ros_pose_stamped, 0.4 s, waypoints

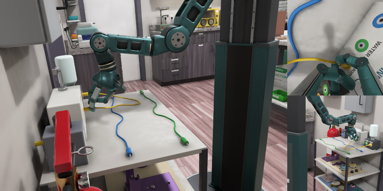R 510 -263 40, 43 -23 -87, 77 -40 49, 16, tips 0 29 104, 9 5 147, -9 5 147. Base. Camera 897 447 350, -63 -70 -33, -73 68 -7
pose: {position: {x: 0.5103, y: -0.2626, z: 0.0404}, orientation: {x: 0.828, y: 0.501, z: 0.131, w: 0.217}}
gripper: {position: 0.0165}
thumb: {thumb_x: 0.0000, thumb_y: 0.0294, thumb_z: 0.1038}
index: {index_x: 0.0087, index_y: 0.0050, index_z: 0.1473}
middle: {middle_x: -0.0088, middle_y: 0.0051, middle_z: 0.1470}
base: {forward: 0.0000, left: 0.0000, turn_left: 0.000}

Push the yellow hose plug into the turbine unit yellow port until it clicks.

pose: {position: {x: 0.5064, y: -0.2609, z: 0.0401}, orientation: {x: 0.828, y: 0.496, z: 0.133, w: 0.224}}
gripper: {position: 0.0023}
thumb: {thumb_x: 0.0000, thumb_y: 0.0293, thumb_z: 0.1038}
index: {index_x: -0.0051, index_y: -0.0033, index_z: 0.1390}
middle: {middle_x: 0.0052, middle_y: -0.0023, middle_z: 0.1385}
base: {forward: 0.0002, left: 0.0000, turn_left: 0.000}
